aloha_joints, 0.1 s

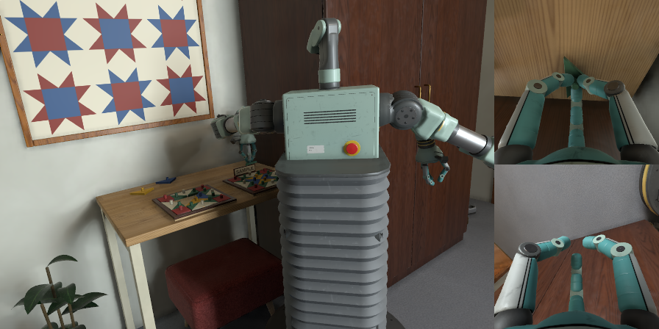R joints 14 60 -18 141 162 160 76, 320 -384 5, 14 -25 -96, 16 96 -22, 22, tips 0 -19 146, 16 9 146, -16 9 146. L joints 74 47 -66 61 -144 117 54, 586 437 36, 0 0 -100, 14 99 0, 7, tips 0 10 147, 11 -7 146, -11 -6 146. Torso joints 257. Base. Camera -1067 -23 462, 93 27 -26, 25 -96 -9
[1.290, 0.814, -1.151, 1.065, -2.522, 2.034, 0.946, 0.05, 0.000, 0.010, 0.147, 0.011, -0.007, 0.146, -0.011, -0.006, 0.146, 0.244, 1.052, -0.319, 2.468, 2.825, 2.801, 1.331, 0.15, 0.000, -0.019, 0.146, 0.016, 0.009, 0.146, -0.016, 0.009, 0.146, 0.257, 0.000, 0.000, 0.000]

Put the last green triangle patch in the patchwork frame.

[1.323, 0.909, -1.168, 1.213, -2.507, 2.107, 0.938, 0.00, 0.000, 0.002, 0.142, 0.001, -0.001, 0.140, -0.001, 0.000, 0.140, 0.243, 1.053, -0.319, 2.470, 2.825, 2.802, 1.332, 0.15, 0.000, -0.019, 0.146, 0.017, 0.009, 0.146, -0.017, 0.009, 0.146, 0.257, 0.000, 0.000, 0.000]
